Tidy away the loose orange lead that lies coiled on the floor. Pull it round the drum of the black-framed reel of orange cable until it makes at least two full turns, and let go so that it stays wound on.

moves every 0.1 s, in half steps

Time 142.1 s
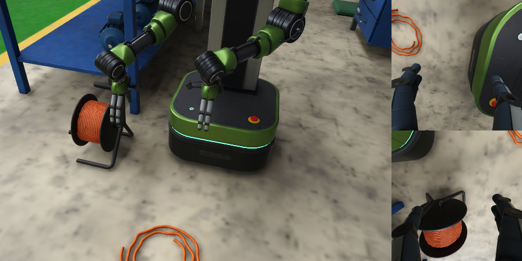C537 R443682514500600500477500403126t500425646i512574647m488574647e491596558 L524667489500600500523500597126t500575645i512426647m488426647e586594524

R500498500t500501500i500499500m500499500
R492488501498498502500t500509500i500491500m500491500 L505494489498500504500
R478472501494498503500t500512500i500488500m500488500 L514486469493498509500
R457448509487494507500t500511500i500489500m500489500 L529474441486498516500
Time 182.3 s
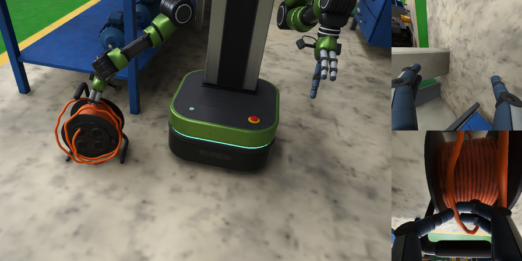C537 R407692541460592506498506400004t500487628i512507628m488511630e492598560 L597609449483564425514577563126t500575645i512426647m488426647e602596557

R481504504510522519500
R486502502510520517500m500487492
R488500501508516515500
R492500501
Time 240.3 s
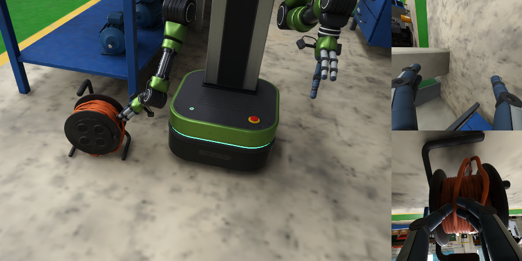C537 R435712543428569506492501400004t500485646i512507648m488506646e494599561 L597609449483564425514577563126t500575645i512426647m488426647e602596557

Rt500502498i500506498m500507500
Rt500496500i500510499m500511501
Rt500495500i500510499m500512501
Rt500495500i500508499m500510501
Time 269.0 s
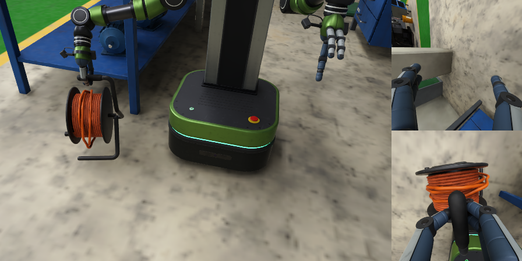C537 R407666534500600501502499600000t500498643i512502644m488501644e488583561 L597594449483564425515577563126t500575645i512426647m488426647e602581557

R485484504498550502500
R487502505498542502500
R492520503500532502500
R496536504
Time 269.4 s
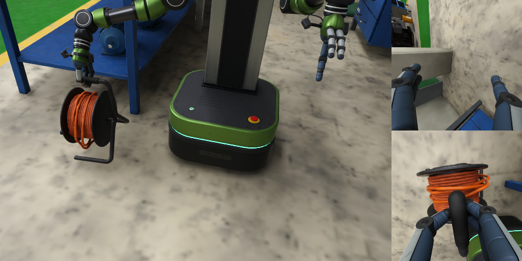C537 R405669534501600500524499597000t500498643i512502644m488501644e490583561 L597594449483564425515577563126t500575645i512426647m488426647e602581557

R500540504
R502534516
R509526529
R513514544498500502500
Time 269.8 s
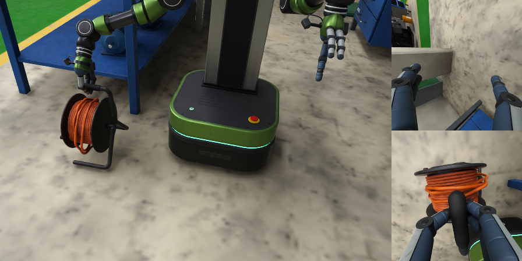C537 R405678537500600501526499597000t500498643i512502644m488501644e487583561 L597594449483564425515577563126t500575645i512426647m488426647e601581557

R514506552
R515500558
R517500558
R517502558
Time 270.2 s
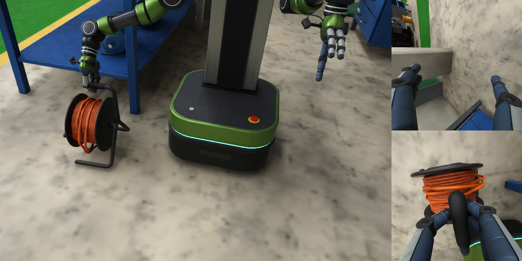C537 R407680544500600499526501597000t500499643i512502644m488502644e488583562 L597594449483564425515577563126t500575645i512426647m488426647e602581557

R518504556
R516508550
R511512542
R507506527504502498500
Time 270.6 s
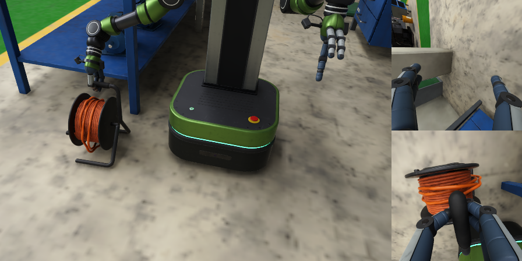C537 R410684553500600499526501597000t500500642i512502644m488503644e488583563 L597594449483564425515577563126t500575645i512426647m488426647e602581557

R504500515
R504498504
R502496500t500524483i500481489m500480489
hold
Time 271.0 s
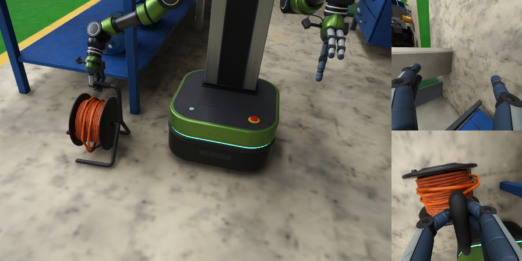C537 R410685554500600500526500596000t500500642i512502644m488503644e487583563 L597594449483564425514577563126t500575645i512426647m488426647e602581557

hold
R500504500500500500500t500521485i500486492m500484491
Rt500512493i500491496m500491496
Rt500499500i500500501m500500501
